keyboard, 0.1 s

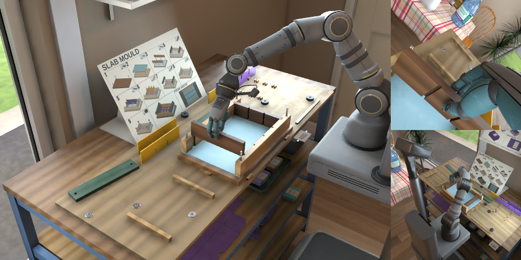R 64 752 1091, -3 100 -1, -58 -2 -81, 10, tips 12 27 105, 18 50 106, 3 50 106. Base. Camera 879, 0 56 83, 100 1 0

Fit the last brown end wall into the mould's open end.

> f1 x10
